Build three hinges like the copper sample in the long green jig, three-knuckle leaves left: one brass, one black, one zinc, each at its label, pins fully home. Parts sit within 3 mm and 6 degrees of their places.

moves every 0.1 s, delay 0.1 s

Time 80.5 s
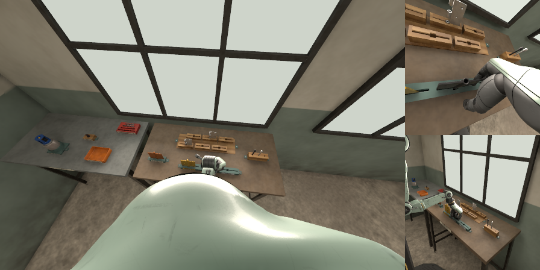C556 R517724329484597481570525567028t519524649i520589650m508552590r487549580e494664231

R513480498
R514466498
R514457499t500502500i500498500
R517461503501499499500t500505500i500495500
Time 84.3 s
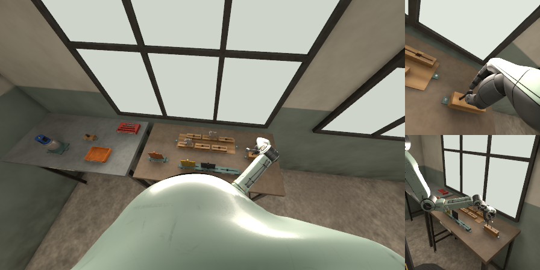C556 R590708359503600507537492593006t519538649i521574650m508552590r487549580e520659266

Rt500504500i500494500
Rt500502499i500497499
Rt501505498i501494497m500500498r500500498
Rt501508498i501492497m500499496r500500496
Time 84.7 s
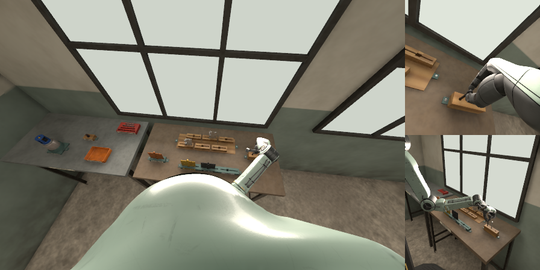C556 R591708359503600507537492593002t519540649i521569651m508552590r487549580e520659266

Rt501508498i501493498
Rm500500496r500500496
Rm500500496r500500497
Rm500500496r500500497
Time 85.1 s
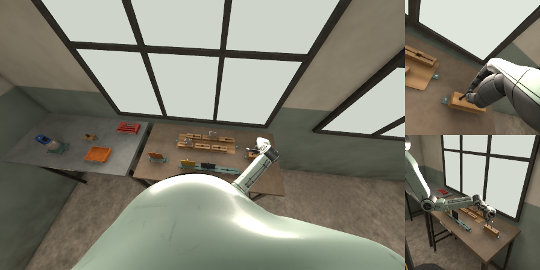C556 R590708359503600507537492593001t520541649i521569650m508552586r487549576e520659266

Rm500500496r500501497
R500498500
R500490500m500500496r500501497
R500480500
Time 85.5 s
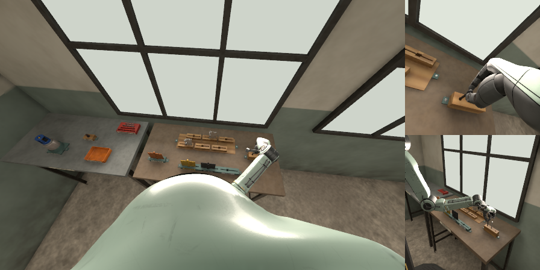C556 R590707359503600507537492593001t520541648i521569650m508552581r487550572e520659266

R499472500500499500500m500500497r500501497
R496471499500498500500
R488479497500496500500m500501498r500501498
R476487495500492500500
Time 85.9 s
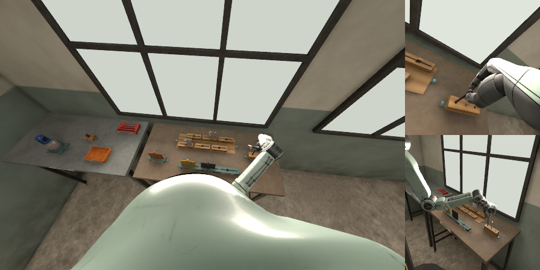C556 R590697359503600508536492593001t520541648i521569650m508552577r487551568e521659266

R462490491500486500500
R451489488500482501500
R444488486500479501500
R441487486499478501500
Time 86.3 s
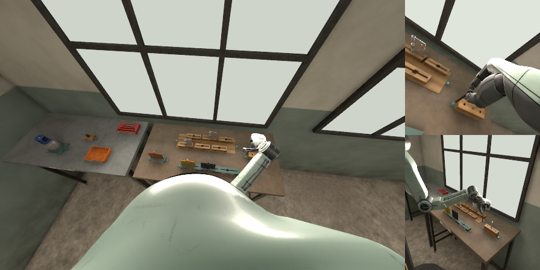C556 R574691355502600508517491598001t520541648i521569650m508553576r487551567e514662261

R440488486499477501500
R440488486500477501500
R440488486500477501500
R439487486499477501500
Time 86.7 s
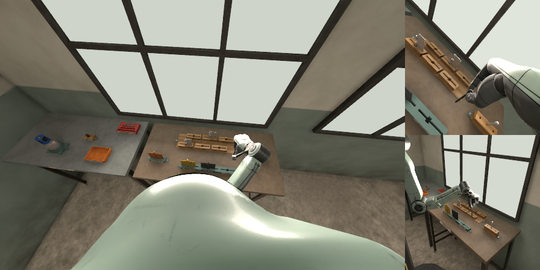C556 R548685349500600509483492598001t520541648i521569650m508553576r487551567e506664255

R440487486499478502500
R442488487499479502500
R450490489500481501500
R461493491500485501500
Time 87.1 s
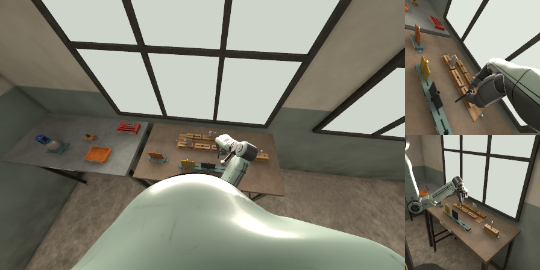C556 R521680342497600507452492587001t520541648i521569650m508553576r487551567e501665250

R474498494499490502500
R486502497499494502500
R494503499
hold
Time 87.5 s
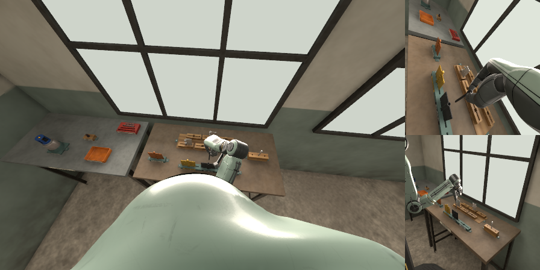C556 R509678339496600506438492578001t520541648i521569650m508553576r487551567e499665249

hold
hold
hold
hold
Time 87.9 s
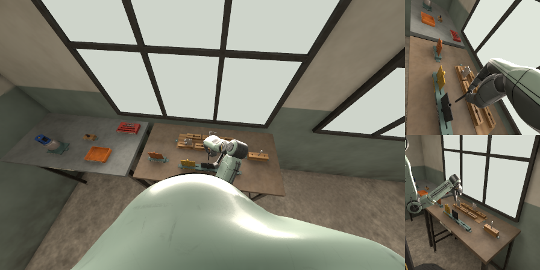C556 R508679339495600506438492578001t520541648i521569650m508553576r487551567e499665248

hold
R500505494
R500511488
R500512490
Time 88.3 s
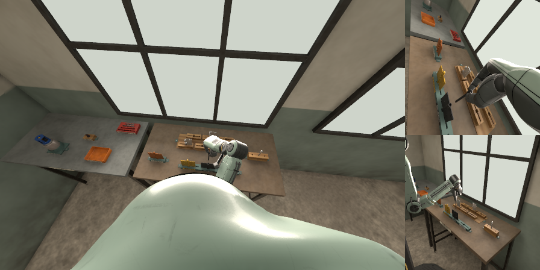C556 R508680338495600506438492578001t520541648i521569650m508553576r487551567e498665247

R500510496
R500506500
hold
R500500500
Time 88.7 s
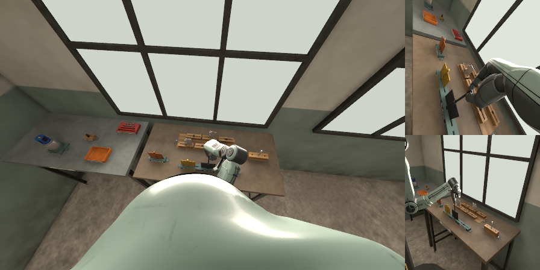C556 R509684336495600506438492578001t520541648i521569650m508553576r487551567e496665244

hold
hold
hold
R499507500
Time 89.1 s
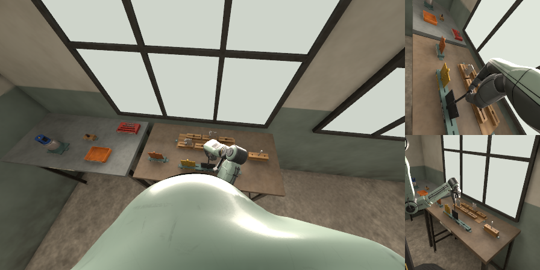C556 R509684336495600506438492578001t520541648i521569650m508553576r487551567e496665244

R498515500
R498522500
R499526500
R500529500
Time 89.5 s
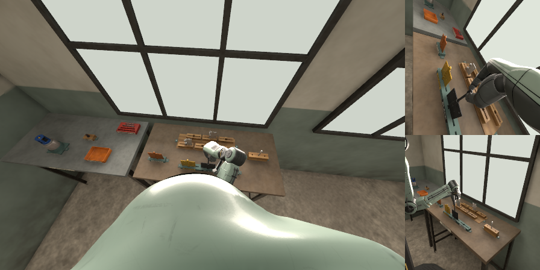C556 R508690336495600506438492578001t520541648i521569650m508553576r487551567e495665241

R500530500
R500526500
R500520500
R500514499
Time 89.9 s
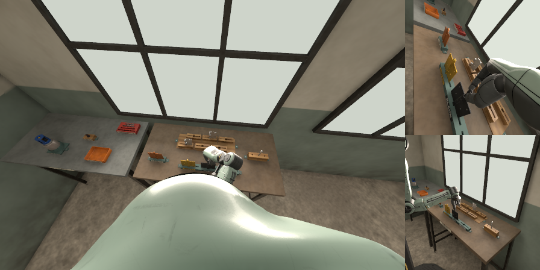C556 R508703336494600506438492578001t520541648i521569650m508553576r487551567e493665238

R500510499
R499505500
hold
R500501500
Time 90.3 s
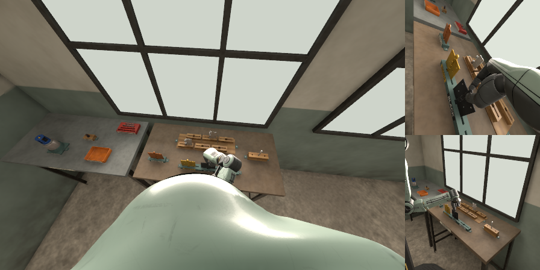C556 R508707336495600506438492578001t520541648i522569650m508553576r487551567e493665237

hold
Rt500505499i501494498m500501500
Rt500502500i500498500
R500500500t500499500i500501500m500499500
Rm500499500
Rt500499500i500501500
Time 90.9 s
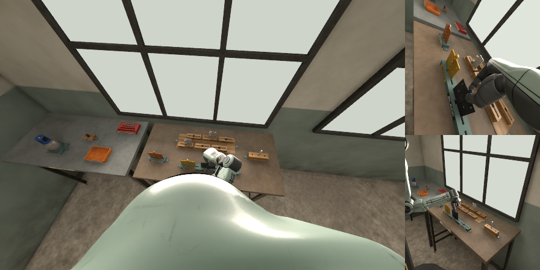C556 R508707336495600506438492578002t519540649i521570651m508554576r487551567e493665237

Rt500499500i500501500
Rt500497500i499503500
Rt500494500i499507500m500500502r500499503
R500497500t500496500m500500505r500498507
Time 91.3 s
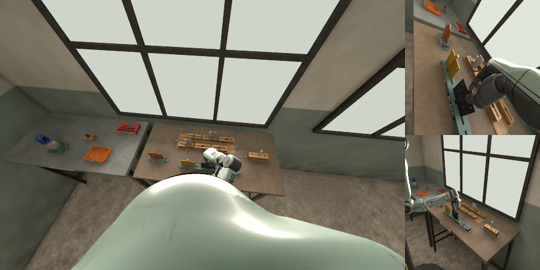C556 R508707336495600506438492578005t519538649i521571651m508553576r487551567e493665237

R500488500r500498509
R500481500t500501500m500500509r500498507
R500481500r500499505
R500484500m499501505r500500503
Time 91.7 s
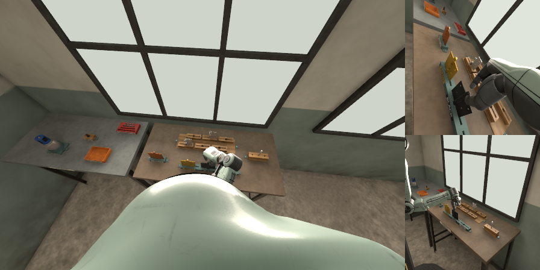C556 R508703336495600506438492578011t519534649i520578651m508552582r487549576e493665238

Rm499500503
R500498500
Rm500500502
hold
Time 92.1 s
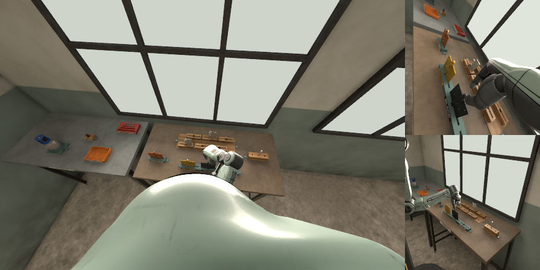C556 R508698336495600506438492578011t519535649i521578651m508552589r487549579e494665239

Rt500499500i500501500m500500501
Rt500491502i500511502m500501507
Rt500475503i501526502m499509533
Rt500464501i504535500m497540554
Rt501463497i507533497m500566549
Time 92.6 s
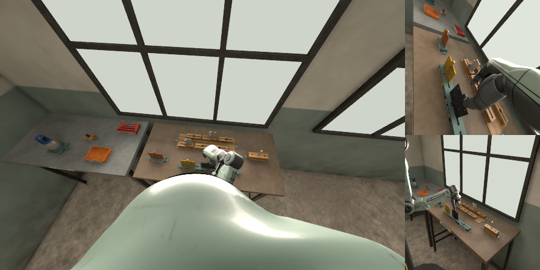C556 R508698336495600506438492578038t519519652i521597653m506555612r487549579e494665239

Rt501475496i505520497m502563526
Rt500487497i506511498m502533505
Rm501513500
Rm500504499
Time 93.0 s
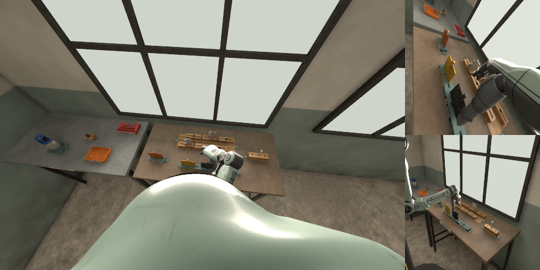C556 R508698336495600506438492578115t520488648i529624650m508622650r487549579e494665239

R500500504500499500500t500503501i501498500m500497500
R502500512500496499500t500507501i501495500m500492500
R504500523500491499500t500510501i500492500m500489500
R506500537501487498500t500511500i500494498m500489500
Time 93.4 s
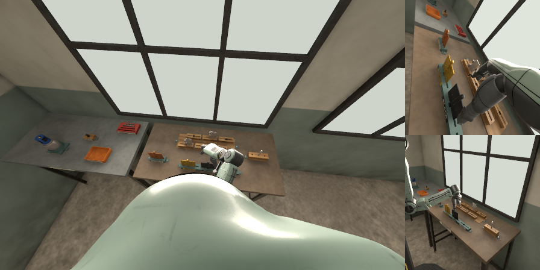C556 R509699340495600506434492575106t520493649i530616652m508619650r487549579e495665242

R508500546501484498500t500510500i500496498m500489500
R509499549500483498500t500510500i500496499m500489500
R509499549501483498500t500511500i500493500m500489500
R508499547501483498500t500511500i500490500m500490500
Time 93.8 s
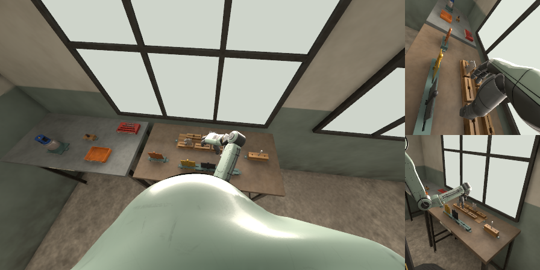C556 R512698360497600505418494556082t520506649i530610650m508605650r487549579e506662264

R507499545501484497500t500509500i500489500m500495500
R507498542501485497500t500503500i500496500m500497500
R506499537501487498500t500502500i500496500
R506499532501489499500i500499500m500498500
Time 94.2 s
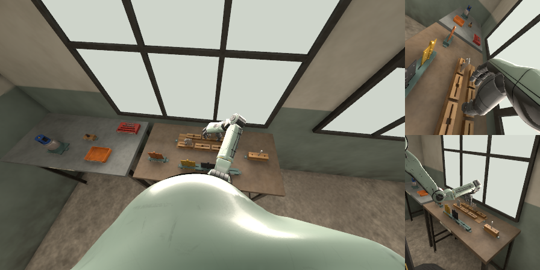C556 R516698379499600505406497534064t520515649i530600650m508597650r487549579e514652289

R506500530501489498500t500499500i501500500m500499500
R505500528501490498500t500501500i500498500
R504500526501491499500t500503500i500498500m500498500
R504502522501492499500t500501500m501500500
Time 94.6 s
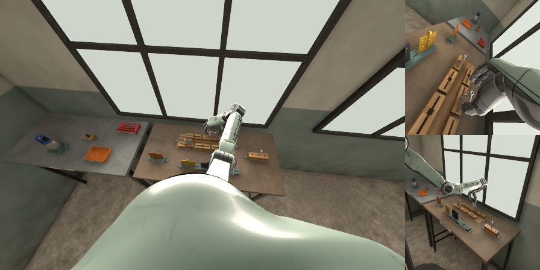C556 R518698393500600506402499518062t520515649i531598650m508596650r487549579e519640306

R502507514501495499500i500499500m500501500
R501510507501498499500m500501500
R500507502
hold
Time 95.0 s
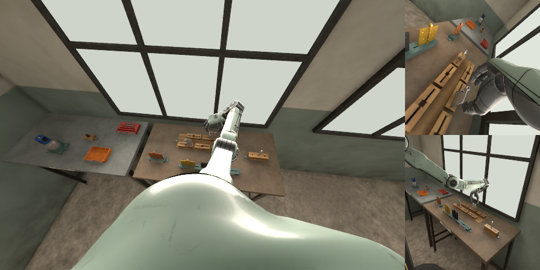C556 R519702398501600507401500511061t520516649i530596650m508596650r487549579e521629316

hold
hold
R501500500
hold
hold
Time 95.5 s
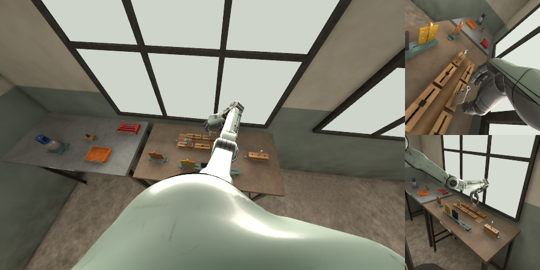C556 R519702398501600507401500512061t520516649i530596650m508596650r487549579e521630316

hold
R500508500
R500517500
R501519500
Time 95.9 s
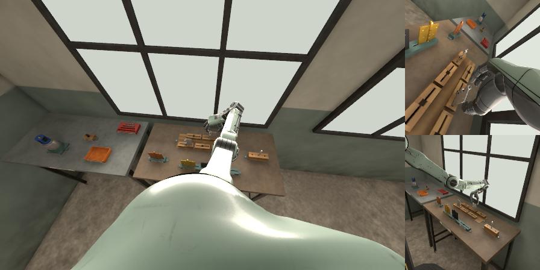C556 R519704398501600507401500512061t520516649i530596650m508596650r487549579e522629316

R501516501
R500509500
hold
hold
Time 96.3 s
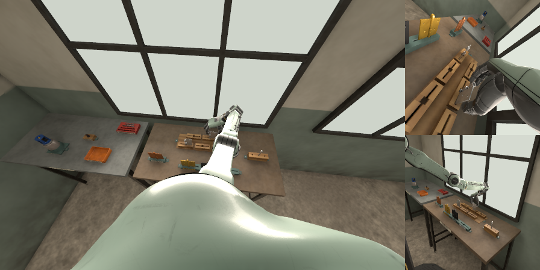C556 R519710398501600507401500512061t520516649i530596650m508596650r487549579e523626319

Rt500502500i500498500m500498500
Rt500505500i500495500m500495500
Rt500508500i500492500m500491500
Rt500510500i500490500m500490500
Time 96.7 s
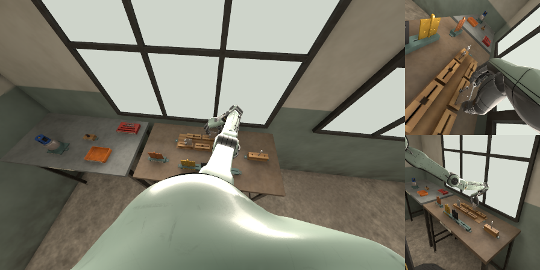C556 R519710398501600507401500512055t520519649i530593650m508593650r487549579e523626319

R500500500t500504500i500495500m500495500
Rt500502499i500499499m500500499
Rt500506499i499498499m500500499r500500497
hold
Rt501507499i499495499m500497499r500500496
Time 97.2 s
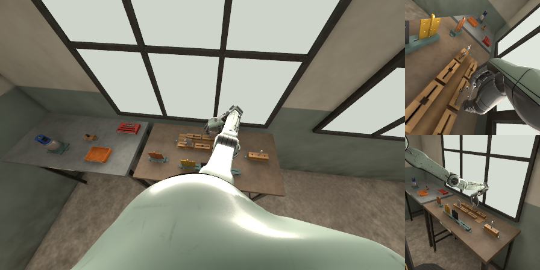C556 R519710398501600507401500512048t520522649i531590650m508588650r487549579e523626319

Rr500500497
Rr500500497
Rr500500497
Rt500506499r500501497
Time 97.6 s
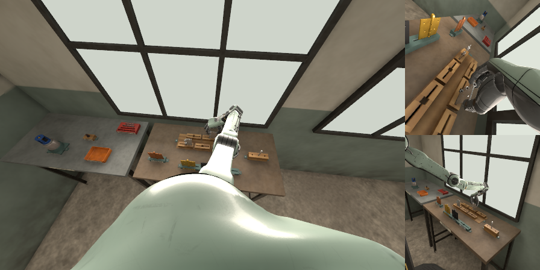C556 R519710398501600507401500512046t520523649i531589650m508588649r487549574e523626319

R500498500
R500488500r500501498
R500478500
R500476499500501500500i499496500r500501498
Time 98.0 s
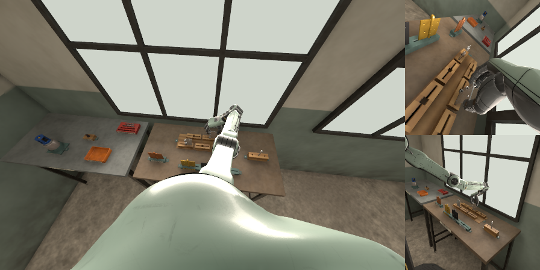C556 R519708398501600507401500512046t520523649i531589649m508588649r487550571e522627317

R500480497500503500500
R501488495500508500500
R502496492499513500500
R504500487499518501500
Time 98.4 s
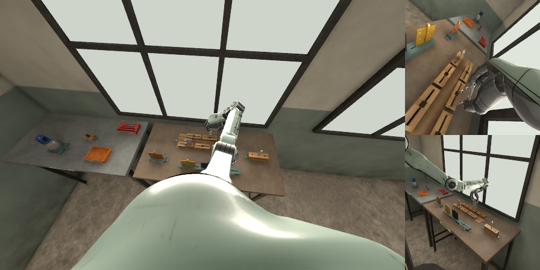C556 R519699397502600507402500518046t520523648i531589650m508588649r487551569e521634312

R504500485500521501500
R504500483500523500500
R505499481500526500500
R505500480500529500500
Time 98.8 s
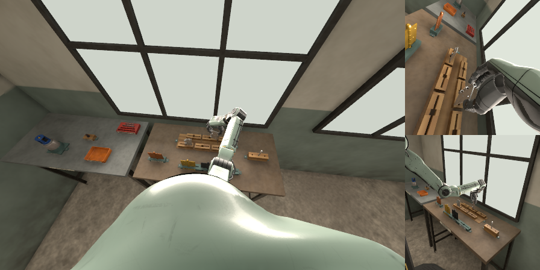C556 R521699391503600506412500548046t520523648i531589650m508588649r487551569e517646298

R505500480500530500500
R506500478500533500500
R507500476500536500500
R507500475500536500500
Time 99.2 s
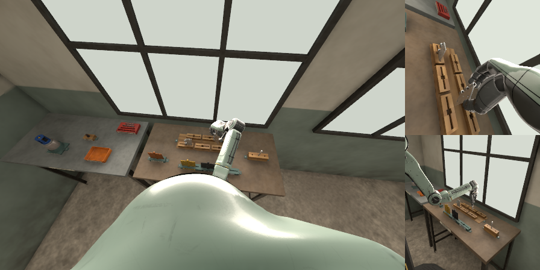C556 R524699382505600504444500583046t520523648i531589650m508588649r487551569e511657279

R507500476499535500500
R506501477499534500500
R506501478500534500500
R507501478500533499500
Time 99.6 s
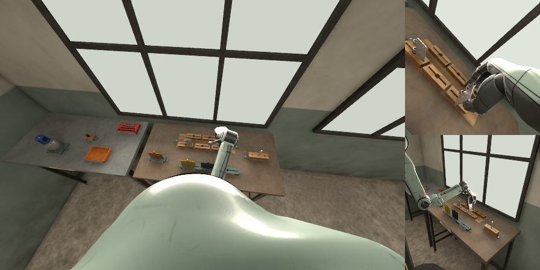C556 R527700371505600500496500600046t520523648i531589650m508588649r487551569e503663262

R507500478499533499500
R507500478499533500500
R507501478499534500500
R507501477499535500500
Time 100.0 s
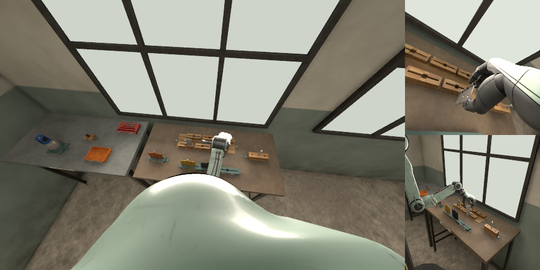C556 R530700361504600498546500589046t520523648i531589650m508588649r487551569e498665252

R507501477499535499500
R507501475499536499500
R508501473499539500500
R508501472499539501500
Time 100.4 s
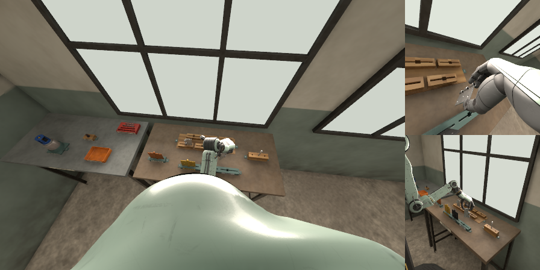C556 R534700350502600497585500552046t520523648i531589650m508588649r487551569e497665249

R507501471498536500500
R505502474498530500500
R503505479498521500500
R501510485498512500500
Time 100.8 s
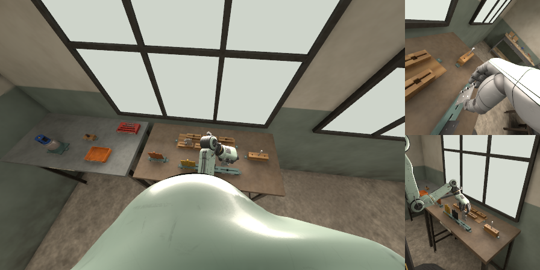C556 R537700337500600497600500501046t520523648i531589650m508588649r487551569e497665251

R500514491498505500500
R500513495499502500500
hold
hold
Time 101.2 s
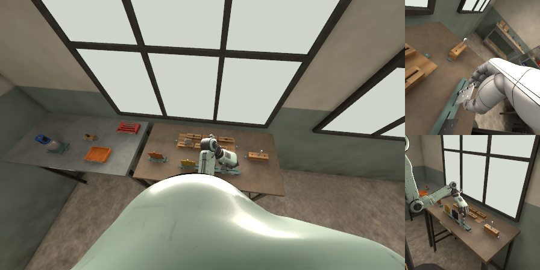C556 R537705332499600496599500489046t520523648i531589650m508588649r487551569e497665250

hold
hold
hold
R500500500
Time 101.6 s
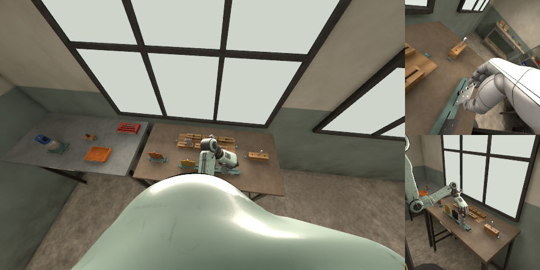C556 R537706332499600496599500489046t520523648i531589650m508588649r487551569e497665250

hold
hold
hold
hold
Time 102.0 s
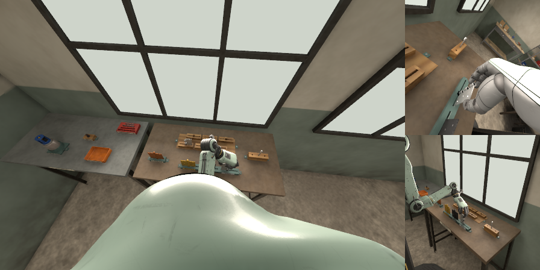C556 R537706332499600496599500489046t520523648i531589650m508588649r487551569e497665250

R499500501
hold
R500500501
hold
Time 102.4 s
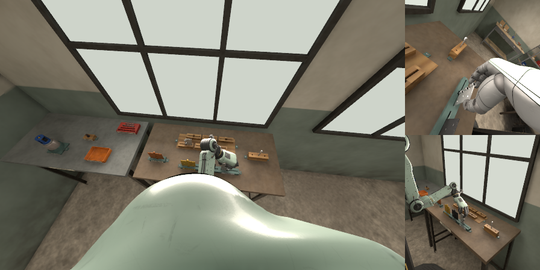C556 R537706333499600495599500489046t520523648i531589650m508588649r487551569e497665250

R500501500
R500503500
R500504500
hold
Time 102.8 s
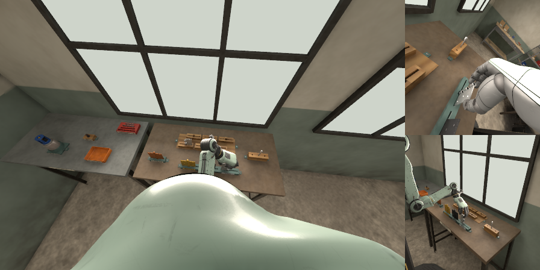C556 R537707333499600495599500489046t520523648i531589650m508588649r487551569e497665250

hold
hold
R500504499
R500508499
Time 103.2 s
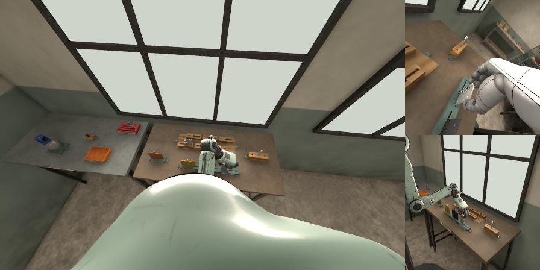C556 R537708333499600496599500489046t520523648i531589650m508588649r487551569e497665250

R500509499
R500507499
Rt500503500i500498500m501500500r500499502
Rt500499500i500502500m501504500r500499506
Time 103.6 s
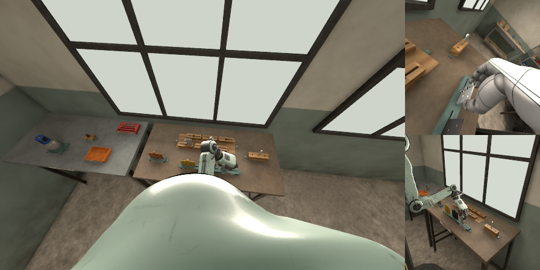C556 R537711332499600495599500489046t520523648i531589650m508588649r487551569e497665249

Rt500495500i500505500m500507500r500497508
Rt500495500r500498508
Rt500496500i500504500m500504501r500499505
Ri500501500
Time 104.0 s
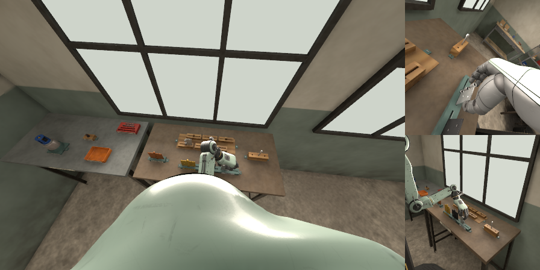C556 R537711332499600496599500489056t520518649i531594650m508594649r487548578e497665249

hold
R499496500
R499488500
R500481500
